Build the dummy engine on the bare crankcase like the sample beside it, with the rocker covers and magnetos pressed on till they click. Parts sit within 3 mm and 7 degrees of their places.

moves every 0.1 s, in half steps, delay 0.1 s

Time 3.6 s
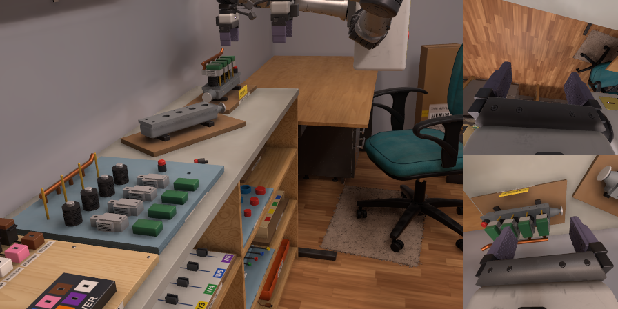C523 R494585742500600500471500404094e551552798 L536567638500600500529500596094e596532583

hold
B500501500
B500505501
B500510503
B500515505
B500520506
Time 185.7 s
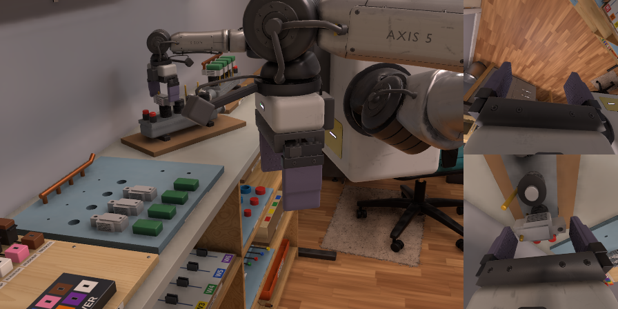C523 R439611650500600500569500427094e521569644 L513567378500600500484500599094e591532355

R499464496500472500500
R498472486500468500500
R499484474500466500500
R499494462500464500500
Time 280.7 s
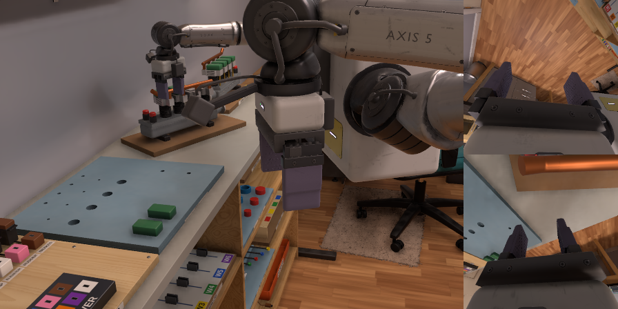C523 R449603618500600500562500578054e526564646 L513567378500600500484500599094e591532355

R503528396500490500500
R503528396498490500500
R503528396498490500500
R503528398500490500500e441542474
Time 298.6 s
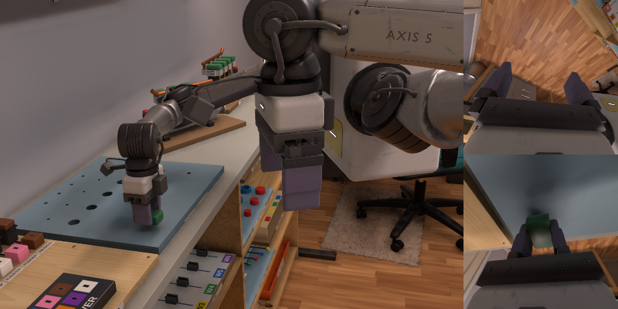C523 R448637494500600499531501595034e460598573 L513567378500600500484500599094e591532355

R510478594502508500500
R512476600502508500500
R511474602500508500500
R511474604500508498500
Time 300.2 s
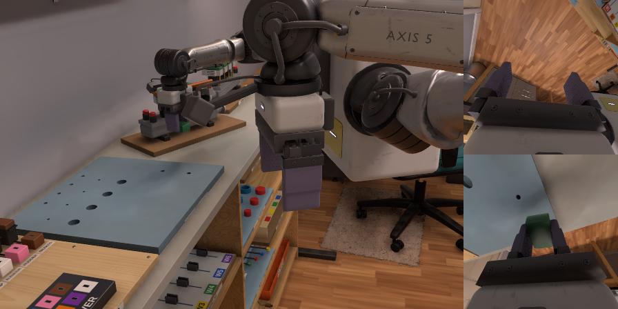C523 R457615584500600499553501585034e512572641 L513567378500600500484500599094e591532355

R511474602500508500500
R511476602500508500500
R511476604500508500500
R511474604500508500500e560478507
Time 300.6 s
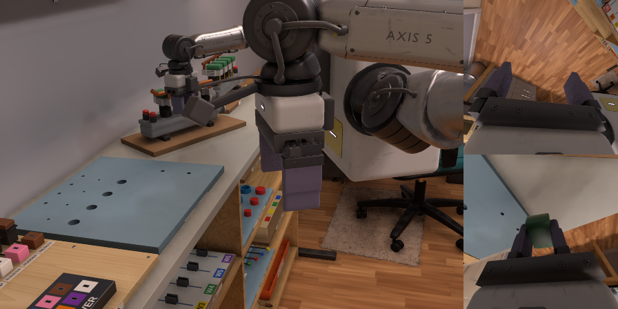C523 R460609607500600500558500581034e529563646 L513567378500600500484500599094e591532355

R511474602502508500500e552484504
R513474602502508500500e542484501
R513474602500508500500e538486501
R511476604500508500500e530488500
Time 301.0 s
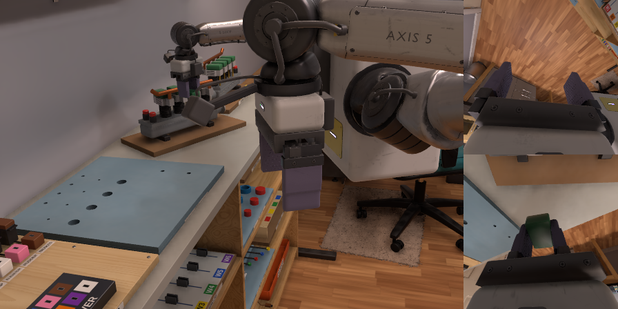C523 R463604629500600500563500578034e541559648 L513567378500600500484500599094e591532355

R511478604502508500500e518494500
R511482604502508500500
R511488604502508500500
R513494606502508500500
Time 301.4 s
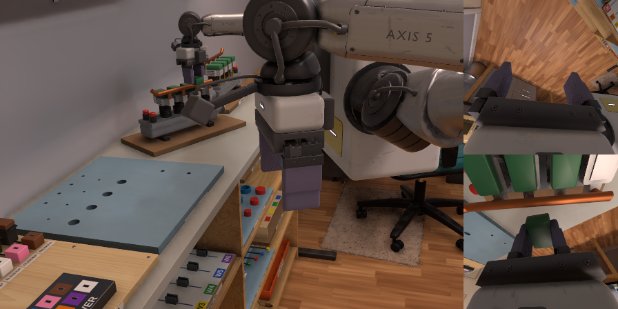C523 R465599652500600499568501574034e546557648 L513567378500600500484500599094e591531355

R511496602500508500500
R510498594500508500500
R508508578502508500500
R505520557502506498500
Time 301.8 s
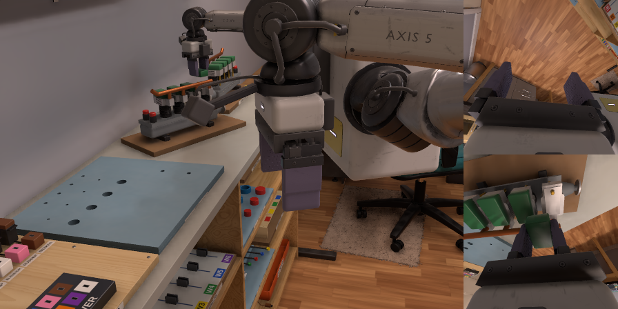C523 R468598674499600499572501569034e545557648 L513567378500600500484500599094e591531355

R502528534502504498500
R500526516
R500518504500502500500
hold
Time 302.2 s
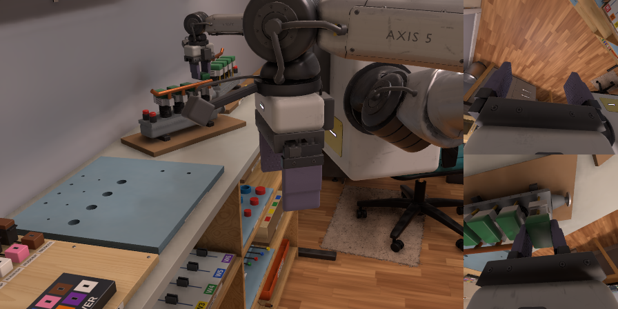C523 R468603681500600500574500567034e543557648 L513567378500600500484500599094e591531355

hold
R500500500
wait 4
R500502500
R500506500
R500510500
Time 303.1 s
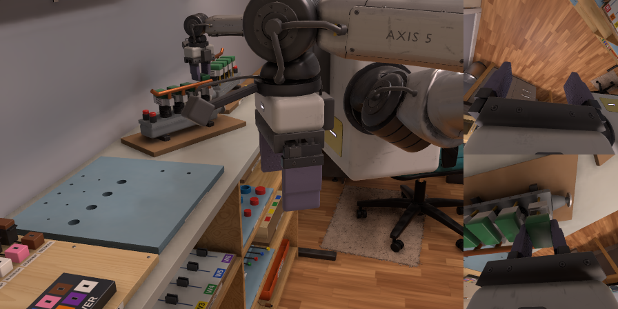C523 R468604681500600500574500567034e543558648 L513567378500600500484500599094e591531355

R498512500
R498510500
R500510500
R500512500
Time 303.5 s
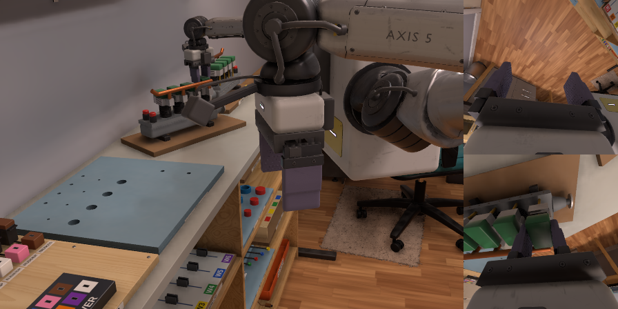C523 R468607681500600500574500567034e542558648 L513567378500600500484500599094e591531355

R500512500e500506500
R500510500e502510500
R500510500e500504500
R500510500
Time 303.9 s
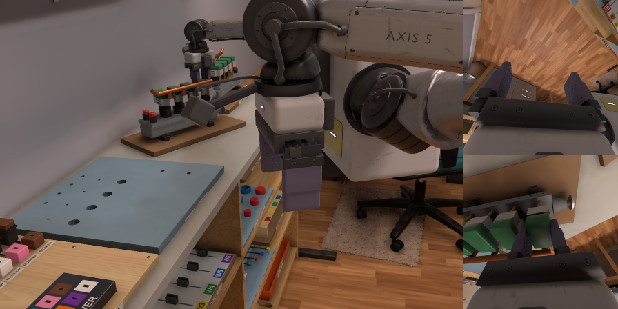C523 R468609681500600500574500567034e543559648 L513567378500600500484500599094e591532355

R500512502
R502516500
R502520498
R502526498
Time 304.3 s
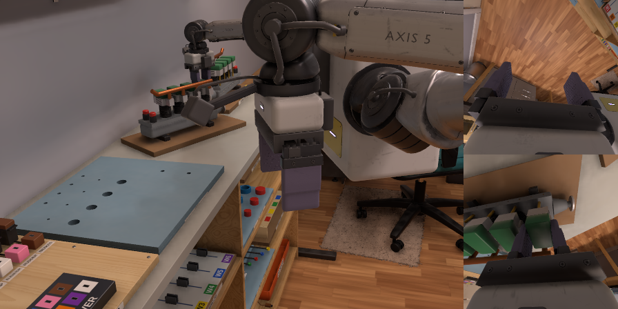C523 R468610681500600500574501567034e542559648 L513567378500600500484500599094e591532355

R502530498
R500502498
hold
hold
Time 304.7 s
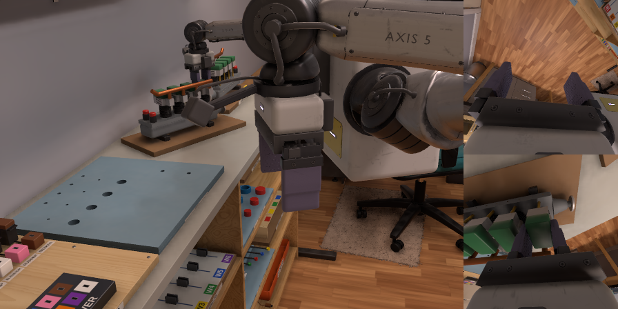C523 R468610681500600500574500567034e542559648 L513567378500600500484500599094e591532355

hold
hold
hold
R500500500
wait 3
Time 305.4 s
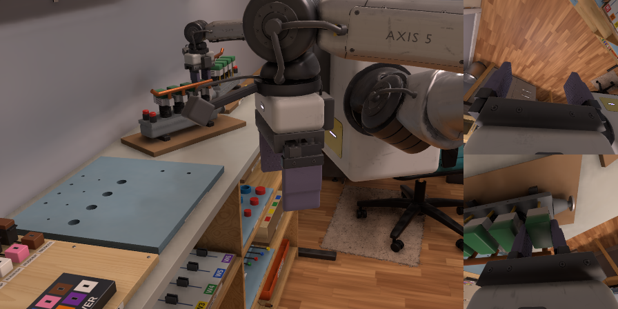C523 R468610681500600500574500567034e542559648 L513567378500600500484500599094e591532355

R500500500500500500510
R500500500500500500509
hold
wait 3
R500498500
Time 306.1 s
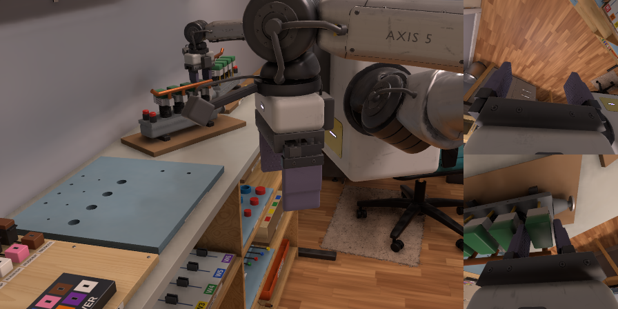C523 R468610681500600500574500567043e542559648 L513567378500600500484500599094e591532355

R500488500
R502476500
R502460498
R503446494
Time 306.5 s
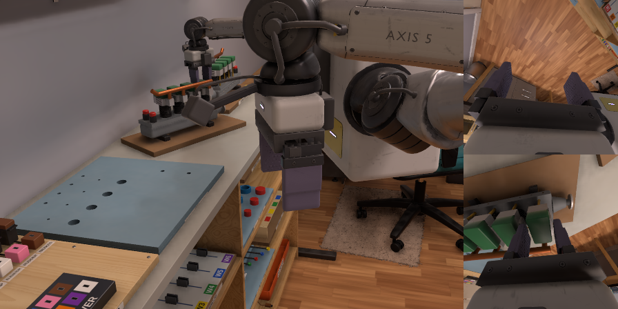C523 R468606681500600500574500567043e543558648 L513567378500600500484500599094e591532355

R508438485
R517438474
R527444461
R528454451
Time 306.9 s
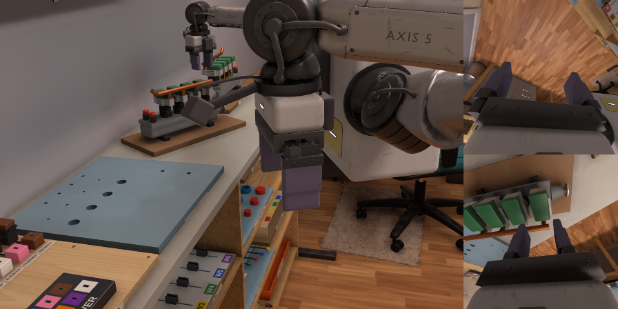C523 R471593676500600500574500567043e546556647 L513567378500600500484500599094e591532355

R526464455e537492497
R523474463e529498498
R515482474
R510490483
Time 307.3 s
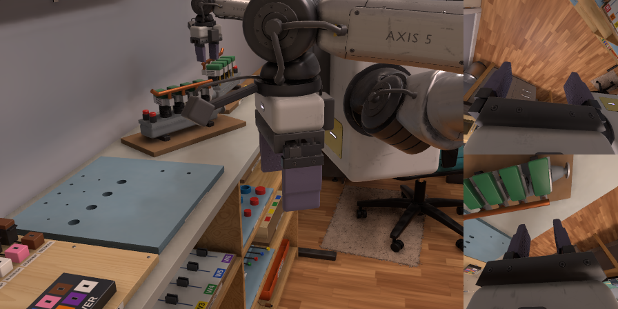C523 R476585667500600500574500567043e554554647 L513567378500600500484500599094e591532355

R505496493
hold
hold
hold
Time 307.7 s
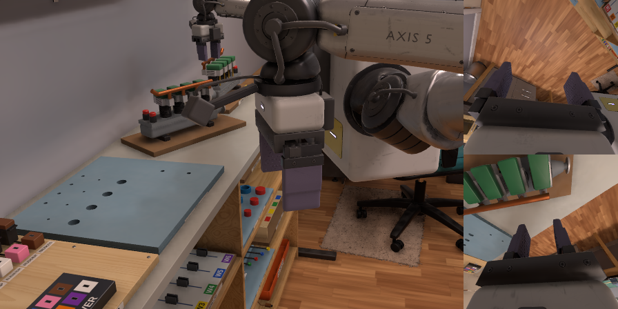C523 R477584666500600500574500567043e555553647 L513567378500600500484500599094e591532355

hold
hold
hold
hold
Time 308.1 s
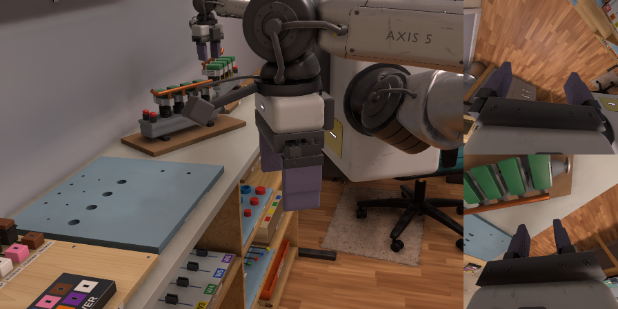C523 R477584666500600500574500567043e555553647 L513567378500600500484500599094e591532355

hold
hold
hold
hold
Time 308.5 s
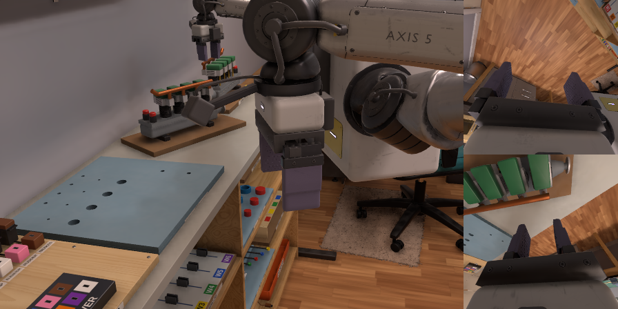C523 R477584666500600500574500567043e555553647 L513567378500600500484500599094e591532355

done
